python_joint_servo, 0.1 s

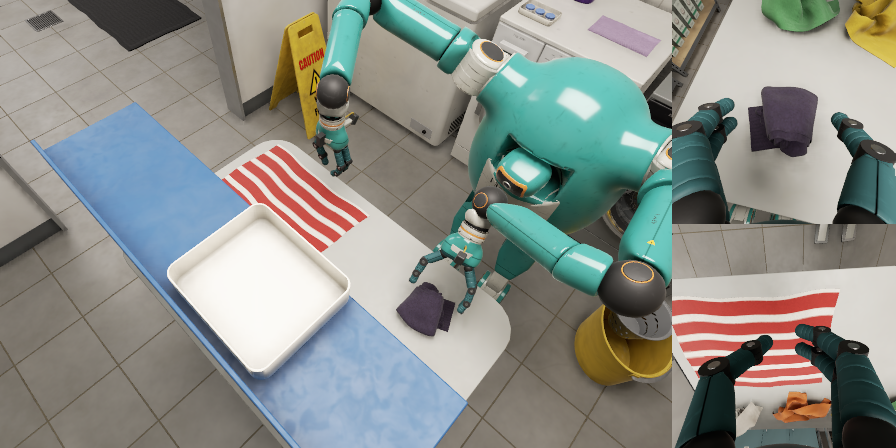R joints 112 101 -101 116 103 -77 -55, 393 -394 973, 0 0 -100, 1 100 0, 24, tips 0 -21 145, 12 20 147, -12 20 147. L joints 104 33 -92 120 -131 94 35, 455 15 912, 64 10 -76, 19 -98 2, 108, tips 0 63 146, 12 -62 147, -12 -62 147. Torso joints 459. Base. Camera 929 112 1809, -41 -37 -83, -69 72 2
right.servo_j([1.948, 1.769, -1.768, 2.026, 1.795, -1.342, -0.968])
right.gripper.move(0.024)
right.move_thumb(0.000, -0.021, 0.145)
right.move_index(0.012, 0.020, 0.147)
right.move_middle(-0.012, 0.020, 0.147)
left.servo_j([1.816, 0.570, -1.603, 2.089, -2.279, 1.636, 0.610])
left.gripper.move(0.108)
left.move_thumb(0.000, 0.063, 0.146)
left.move_index(0.012, -0.062, 0.147)
left.move_middle(-0.012, -0.062, 0.147)
torso.move(0.459)
base.move(0.000, 0.000, 0.000)

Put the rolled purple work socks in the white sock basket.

right.move_thumb(0.000, -0.021, 0.146)
left.servo_j([1.802, 0.515, -1.641, 2.049, -2.332, 1.660, 0.637])
